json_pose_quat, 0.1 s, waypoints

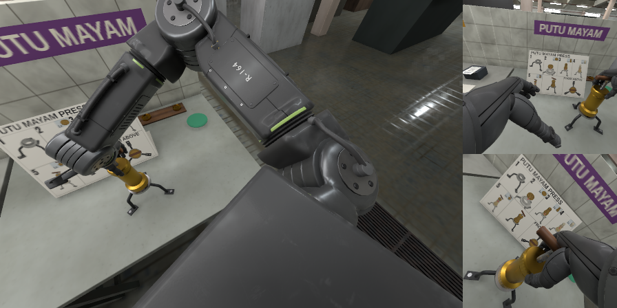R 514 7 222, 1 0 -100, 98 -18 1, 52, tips 14 10 105, 18 75 105, 3 74 105, -11 69 102, -23 70 92. L 442 272 280, 6 -71 -71, -100 -9 1, 81, tips 13 10 103, 18 -89 104, 3 -90 105, -11 -90 102, -24 -88 86. Base. Camera 102 -51 629, 38 -42 -82, -74 -68 0
{"right": {"position": [0.514, 0.007, 0.222], "rotation": [0.003, 0.769, 0.640, 0.004], "gripper": 0.052, "thumb": [0.014, 0.010, 0.105], "index": [0.018, 0.075, 0.105], "middle": [0.003, 0.074, 0.105], "ring": [-0.011, 0.069, 0.102], "little": [-0.023, 0.070, 0.092]}, "left": {"position": [0.442, 0.272, 0.280], "rotation": [0.261, 0.682, -0.623, 0.281], "gripper": 0.081, "thumb": [0.013, 0.010, 0.103], "index": [0.018, -0.089, 0.104], "middle": [0.003, -0.090, 0.105], "ring": [-0.011, -0.090, 0.102], "little": [-0.024, -0.088, 0.086]}, "base": [0.000, 0.000, 0.000]}

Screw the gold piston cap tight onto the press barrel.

{"right": {"position": [0.514, 0.007, 0.216], "rotation": [0.003, 0.788, 0.615, 0.003], "gripper": 0.037, "thumb": [0.015, 0.040, 0.097], "index": [0.017, 0.054, 0.103], "middle": [0.004, 0.064, 0.104], "ring": [-0.011, 0.068, 0.102]}, "left": {"position": [0.442, 0.272, 0.281]}, "base": [0.000, 0.000, -0.001]}
